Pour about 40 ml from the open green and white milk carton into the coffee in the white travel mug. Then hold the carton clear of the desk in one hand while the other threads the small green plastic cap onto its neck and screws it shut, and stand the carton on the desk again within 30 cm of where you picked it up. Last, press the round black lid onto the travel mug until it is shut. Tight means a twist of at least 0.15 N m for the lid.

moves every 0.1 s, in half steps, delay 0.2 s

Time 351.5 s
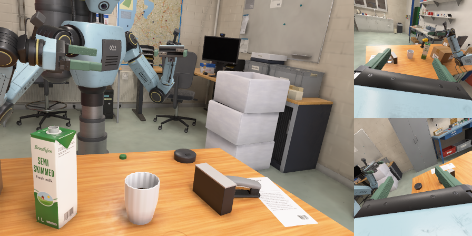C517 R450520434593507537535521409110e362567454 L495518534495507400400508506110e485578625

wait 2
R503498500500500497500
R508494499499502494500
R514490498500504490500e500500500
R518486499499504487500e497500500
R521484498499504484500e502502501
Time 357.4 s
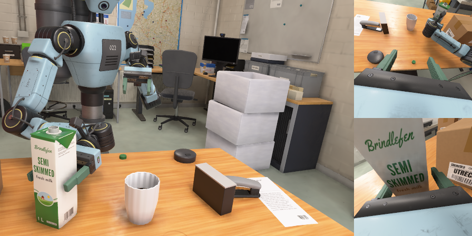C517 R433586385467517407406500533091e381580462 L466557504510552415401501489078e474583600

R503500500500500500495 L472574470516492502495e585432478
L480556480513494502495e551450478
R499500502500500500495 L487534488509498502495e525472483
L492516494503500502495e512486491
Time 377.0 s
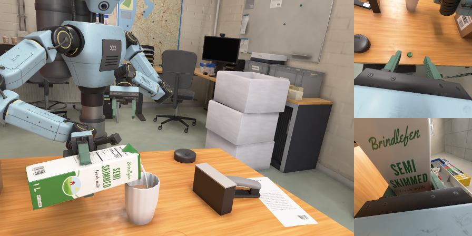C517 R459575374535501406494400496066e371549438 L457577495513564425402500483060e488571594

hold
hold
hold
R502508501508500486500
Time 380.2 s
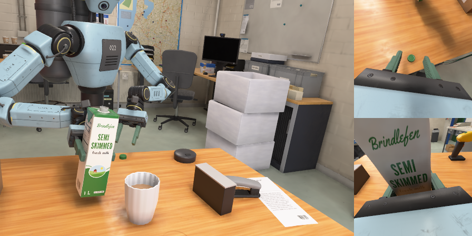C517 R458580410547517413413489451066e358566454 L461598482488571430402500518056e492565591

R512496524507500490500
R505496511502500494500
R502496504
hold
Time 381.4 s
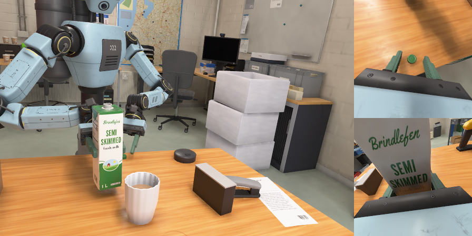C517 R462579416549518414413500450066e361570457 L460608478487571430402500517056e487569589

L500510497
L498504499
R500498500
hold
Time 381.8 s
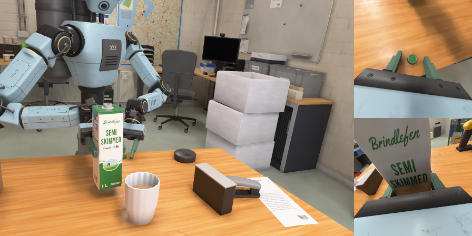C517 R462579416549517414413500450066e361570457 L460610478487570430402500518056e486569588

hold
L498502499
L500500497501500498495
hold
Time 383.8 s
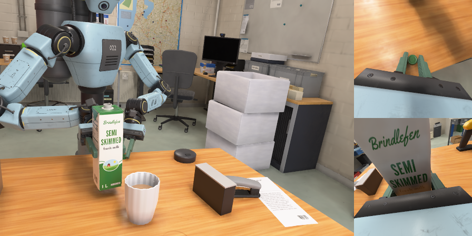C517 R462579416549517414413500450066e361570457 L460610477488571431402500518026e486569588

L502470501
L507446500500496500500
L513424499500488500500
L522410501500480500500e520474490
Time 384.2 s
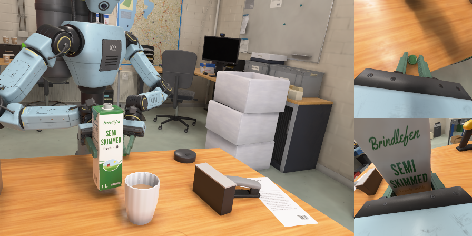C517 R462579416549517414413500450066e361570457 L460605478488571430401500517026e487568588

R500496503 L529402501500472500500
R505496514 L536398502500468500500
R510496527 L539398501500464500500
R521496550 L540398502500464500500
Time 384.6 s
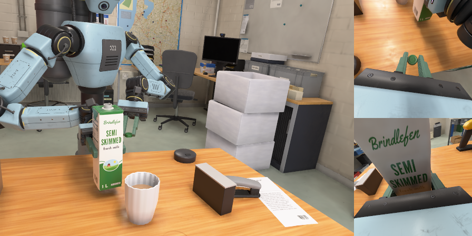C517 R462579416549517414413500450066e361570457 L465585478500571429400500500026e491563586

R529496568 L539398504500464500500
R536496583 L539398504500464500500
R538496587 L539398504500464500500e523420462
R539496588 L541398505501464498500e535388469
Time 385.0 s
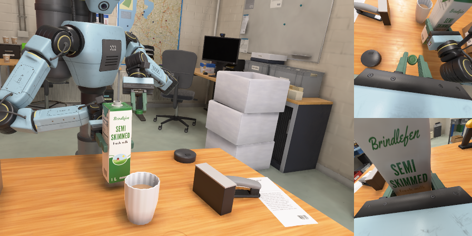C517 R467579428548517414413499451066e366576462 L474563479519571432404500473026e493556579

R539496588 L541398505501466498505e533372475
R538496590 L537404507500466500500e523378482
R537498589 L534416508500468500500e509398484
R538496590 L525446506500476500500e503432492
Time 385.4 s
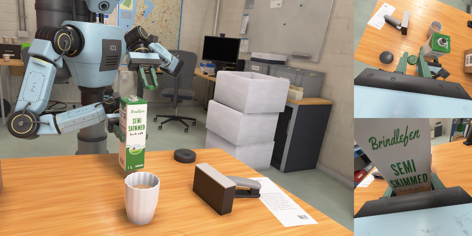C517 R477579450548517414413499451066e381588476 L484539480539571441416500445026e500527571

R539498588 L516478502500486500500e503460500
R537496584 L509502502498494499500
R532496575 L502512501
R523496557 L499510502500500500500
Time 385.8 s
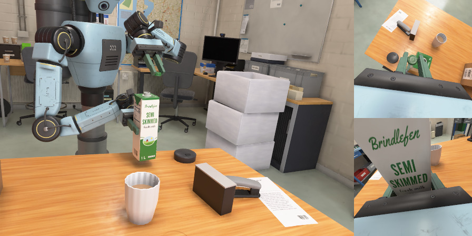C517 R485579469549517414413500451066e393593489 L488532481546571446424500435026e500517570

R514498535 L500504500
R507498515
hold
R500496500
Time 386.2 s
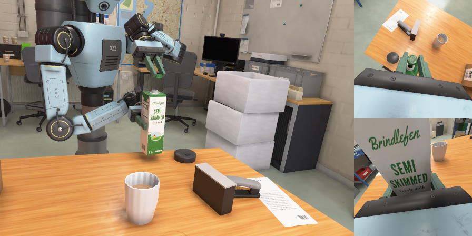C517 R489579478549517414413500450066e397594495 L488533481546571446424500435026e500518570

hold
hold
L498508503
L494520505
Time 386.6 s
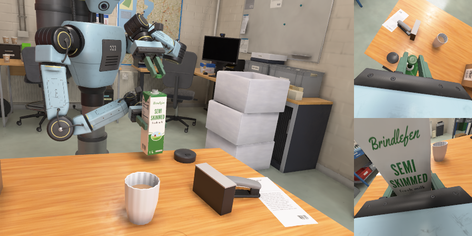C517 R489579478549517414413500450066e398594495 L488533481546571446424500435026e500518570

L492534507
L491542509
L494538508
L496530505499500502500
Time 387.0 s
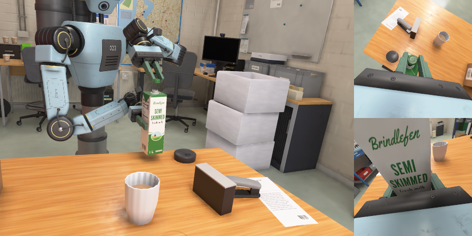C517 R489579478549517414413500450066e398594495 L487539482546571446424500435026e501521571

L498522503
L499516502
L499510502
L500506500
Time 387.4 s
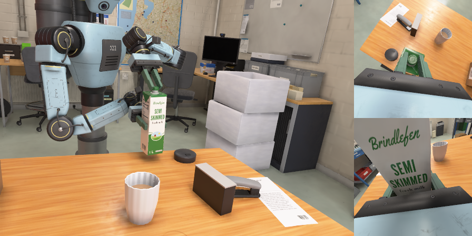C517 R489579478549517414413500450066e398594495 L486545482545571446424499435026e501525573

L498504499
R499496502
hold
hold
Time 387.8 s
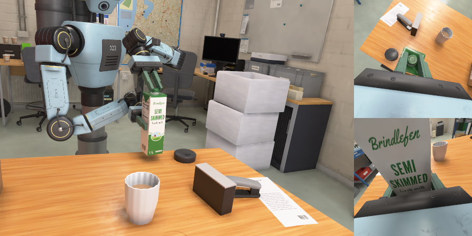C517 R489580478549517414413500450066e398594495 L486546482546571446424500435026e501525573

L497500500497506500500
L497500500497516500500
L498502499500526500500
L498502499500534500500
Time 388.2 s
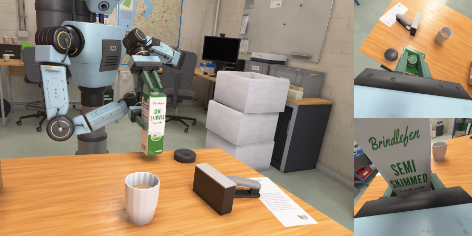C517 R489579478549517414413500450066e398594495 L486546482544570444422500438026e502526573

L498500499499538502500
L497500500499538502500
R499496502501500498500 L496500499497538500500
R499496502 L497500498497538500500
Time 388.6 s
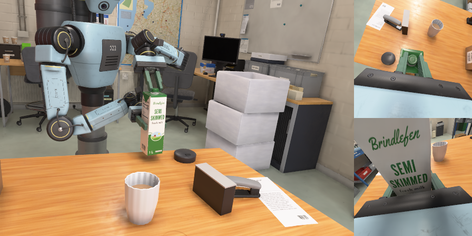C517 R489579478549517414413499450066e398594495 L486546482529570435409500459026e505527580

L497500498499538502500
L497498500500536500500
L497498500497528500500
L498498499497518500528
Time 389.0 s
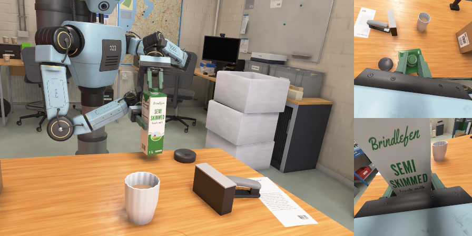C517 R489579478549518415413499450066e398594495 L485546482509570430401500487026e508528586

L500498500500510500500
hold
hold
hold
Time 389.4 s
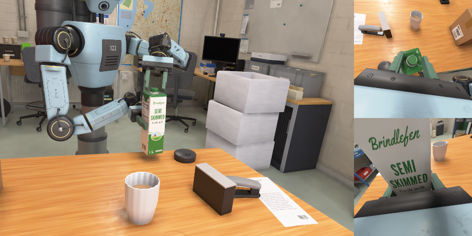C517 R489579478549518415413500450066e398594495 L485546482500570429400500500054e509528589

L499494502
R500496500 L499488504
R501496496494500498500 L498480506501498498500
R503494490490500497500 L500478507504498498500
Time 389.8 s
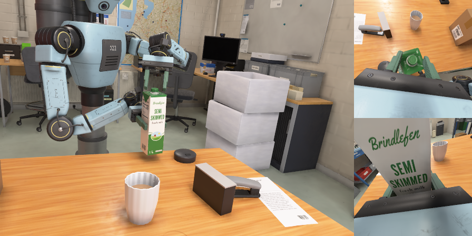C517 R489579478549518415413500450066e398594495 L485545482500570429400500500054e510527589

R507492480483500493500 L498486506510496497500
R511488475477500491500 L497494508514494495500
R510486473474500491500 L497498508516494492500
R510484473473500490500 L497500508518494493500
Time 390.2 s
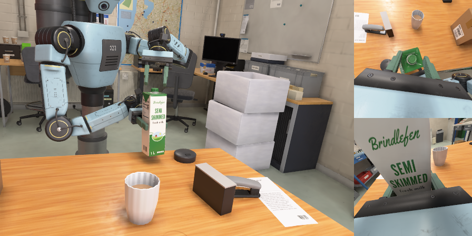C517 R490578474549504413413498451066e397593491 L485542484504575433400502496054e509523587

R510482470473500490500 L497502508518492493500
R510482470473500490500 L497500508518492493500
R509480474473500490500 L499498509516492492500
R509480477474500491500 L498500509515494493500
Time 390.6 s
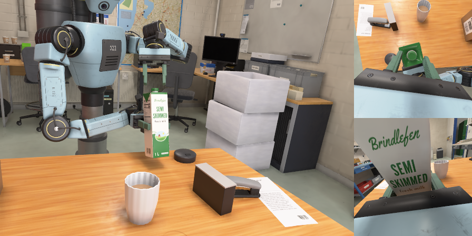C517 R493575467549483415413494451066e398591484 L484542485512582444401509492054e508517582

R506482482480500493500 L497500508511496495500
R504488488486500495500 L498500503508496496500
R501490496
L499498502
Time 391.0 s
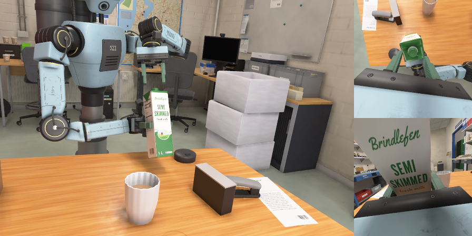C517 R494572464548467418413492452066e399589479 L484542487518586452402514489054e506513578

R500496500
hold
L500500500500498503500
L499500502496482512500
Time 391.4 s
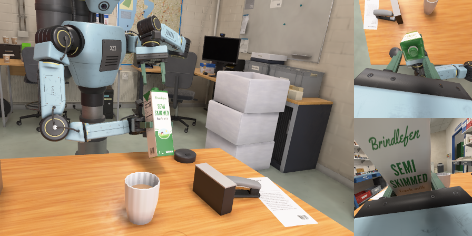C517 R494572463548467419413492452066e399589479 L484542487518586452402514489054e506513578

L499500502492462521500
L499500502488438533500
L498500499485420544500
L498502499482412549500
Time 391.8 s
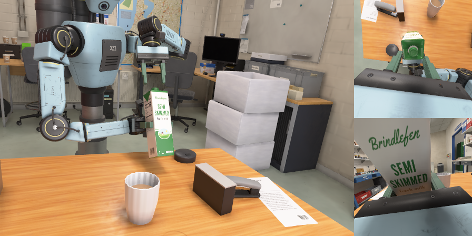C517 R494572463548467419413492452066e399589479 L484542487518586453408498461054e505515578

L500500500482410549500
L499500502483410550500
L499500502483412547500
L499500502487428538500
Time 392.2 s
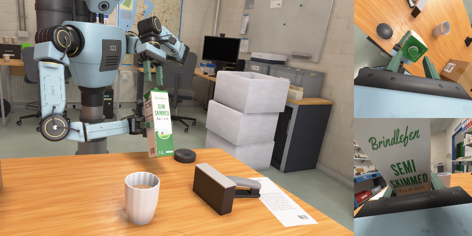C517 R494572463548467419413492452066e399589479 L484542487517587453459463417054e504521576

L499500502490450527500
L500500500494474515500
hold
L499500502500498500500
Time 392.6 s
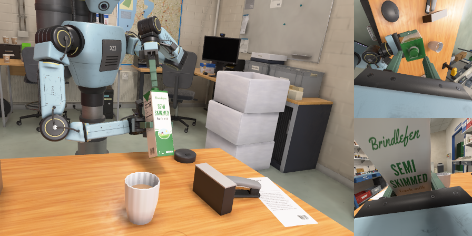C517 R494572463548467419413492452066e399589479 L484542487517586453503452412054e503526575

hold
hold
L502506494
L503512490
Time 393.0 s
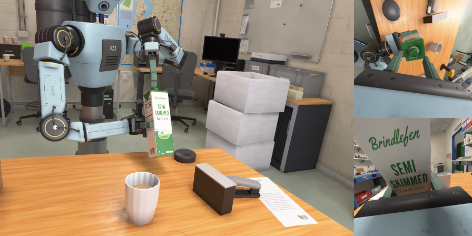C517 R494572463548467419413492452066e399589479 L484542487518586453504452412054e502526575

L502518487
L504522488
L504518491
L503510492
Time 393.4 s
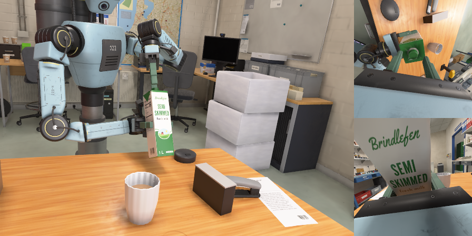C517 R494572463548467419413492452066e399589479 L485545484518587453503452412054e502527574

hold
L500502500
L499500502500500500495
hold
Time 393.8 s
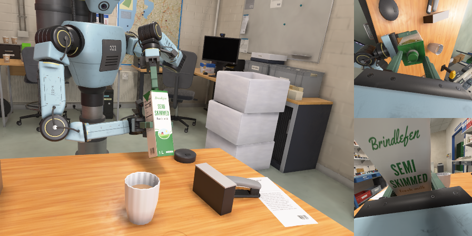C517 R494572463548467419413492452066e399589479 L485547483518587453503452412054e501528573

L499498502500500500495
hold
L500500500500500500495
hold
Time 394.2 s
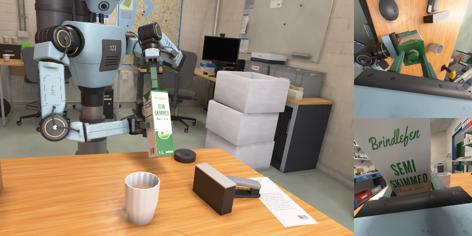C517 R494572463548467419413492452066e399589479 L485547483517587453503452412044e501528573

L499500502500500500495
hold
L500500500500500500495
L500500500
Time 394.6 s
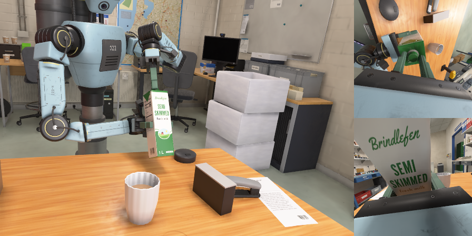C517 R494572463548467419413492452066e399589479 L485547483517587453503452412034e501528573

L499500502500500500495
hold
L500498500500500500495
L500498500
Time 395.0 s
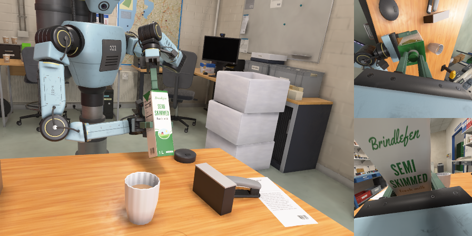C517 R494572463548467419413492452066e399589479 L485547483517587453503452412027e501528573

hold
hold
hold
R500496500498502499500
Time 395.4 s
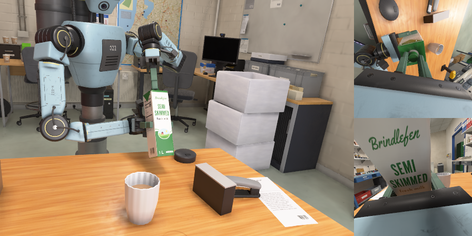C517 R494572463548467419413492452066e399589479 L485547483517587453503452412026e501528573

L499498502
hold
hold
L499498502503520490500
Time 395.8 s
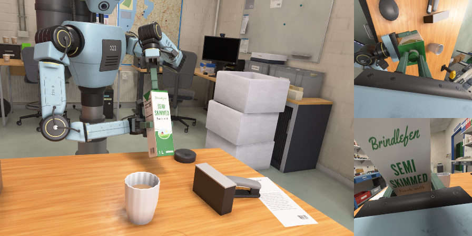C517 R494572463547467418412492453066e399589480 L485547483517587453503452412026e501528573

L499498502508542479500
L499498502513564465500
L499498502516582455500
L499498502517590450500
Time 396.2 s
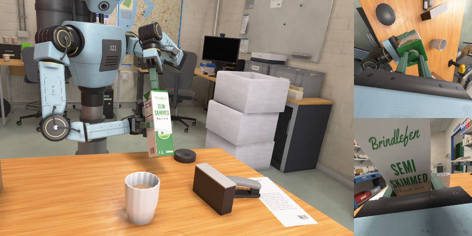C517 R494572463547467418412492453066e399589480 L485547483517587453471459413026e502525574

L500498500517592450500
L500498500517592450500
L500498500517592450500
L499498502517592450500
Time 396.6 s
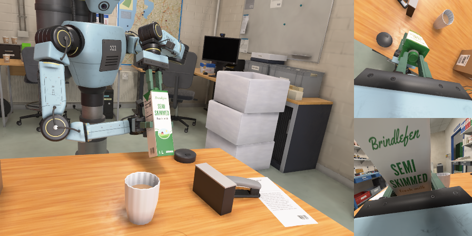C517 R494572463547467418412492453066e399589480 L485548483517587454413492452026e504517576

L500496500517592450500
L500496500517592450500
L500496500517592450500
L502498501517592450500
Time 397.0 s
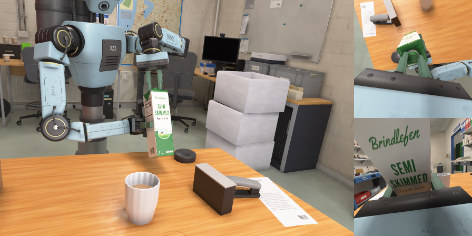C517 R494572463547467418412492453066e399589480 L485548483517587454404525511026e505512577

L500496500517592450500
L500496500515592449500
L500496500515592449500
L500496500517590450500
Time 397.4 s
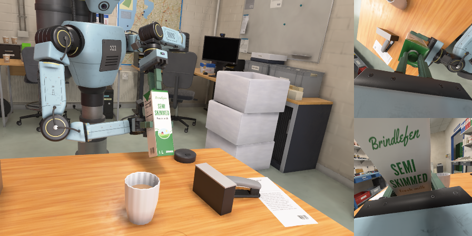C517 R494572463547467418412492453066e399589480 L485548483517587454448548571026e505507577

L500496500515592449500
L500496500515592449500
L500496500517592450500
L498494499517592450500
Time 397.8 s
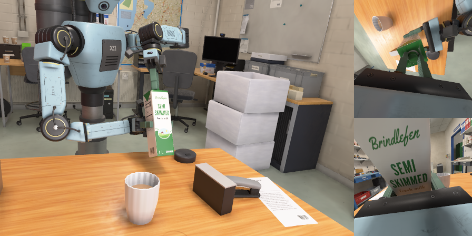C517 R494572463547466418412491453066e400589480 L486548483517587454533539586026e504501578

L497496500515590452500
R500498500498498499500 L499496502512574459500
L499496502508554472500
L499496502505530484500
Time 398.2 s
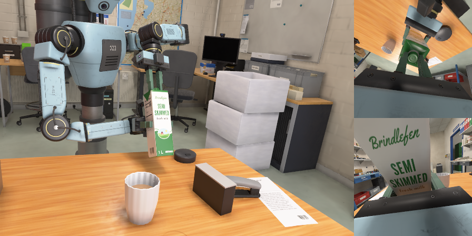C517 R494572463546466418412492454066e400589480 L485548483517587454583512554027e504499578

L498498503502512494500
hold
hold
L498498503500502500530
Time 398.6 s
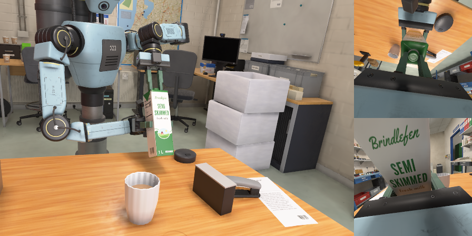C517 R494572464546466418412492454066e400589480 L485548483517586453592502538026e503497578

hold
hold
hold
L500498503
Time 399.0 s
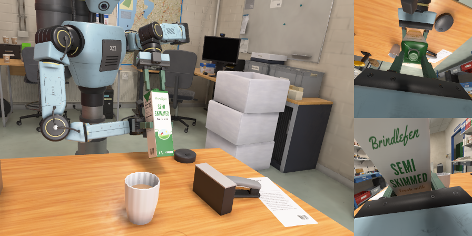C517 R494572463547467418412492453066e399589480 L485547483517586452593502537052e504497578

L498490506
L495480511
L491466518
R497496498 L491458526
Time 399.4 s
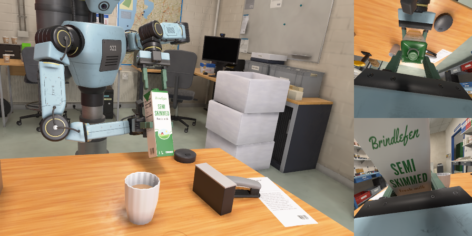C517 R494572463547467418412492453066e399589480 L485546484517586453593502537056e504497579

R488496486502502501500 L493462522
R478498469504504501500 L494474515500496503500
R461500444510508500500 L495486506497480510500
R447502424513512499500 L499496502493460522500
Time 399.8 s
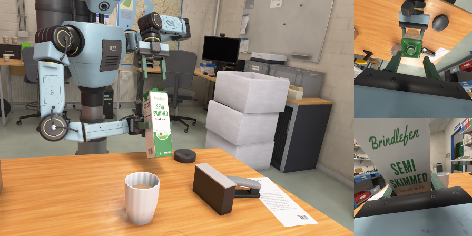C517 R492572460546469417412492454066e397589478 L483538488517586453592503538056e504492583

R440502416513514502500 L500500500487436535500
R438502415513514502500e450480461 L500500500484416545500
R438502415514514501500e451476459 L499500502482408551500
R438502415514514501500 L499500502482406551500
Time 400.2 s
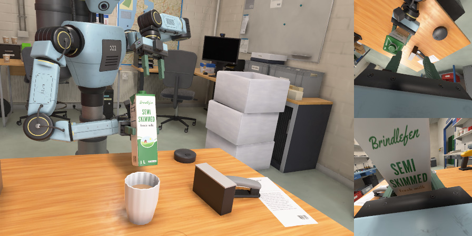C517 R479573442538479410408496462066e386586471 L483537489517587453563527573056e505493582

R438502415516512502500 L499500502481406550500
R437502417516512502500 L500500500481408550500
R437502417513514502500 L500500500482408551500
R437502417513514502500 L502500501482406551500
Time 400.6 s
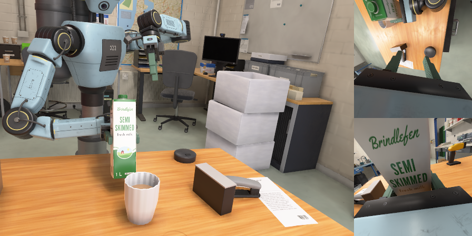C517 R466575424530491405405499470066e376580463 L483537489517586453488549586056e505496582

R438502415513514502500 L499500502482406551500
R439502418516514502500 L497500500482410549500
R439502418516514502500 L499500502486426539500
R439502418513514502500 L499498502489448529540
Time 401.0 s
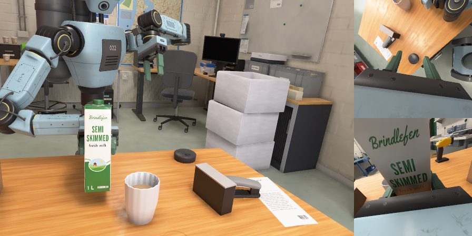C517 R452576405520503402402500480066e366573457 L483537488517587453421541546056e506499581

R437504420513512502500 L496490502491470518540
R442508427513512502500 L492482504490484510540
R457518446510510503500 L486466505485488511537
R474530468506506502500 L481452506479484515500
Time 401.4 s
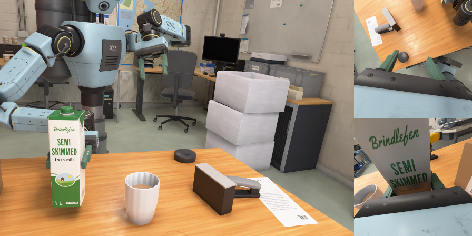C517 R439578387511514402401500489066e359565453 L482535489517586451406529519088e506500582

R489532487 L477442508477482518500
R497528498 L472440507476482519500
R499518502 L475440507474482518500
R500508503500500500500 L477440508474482518500
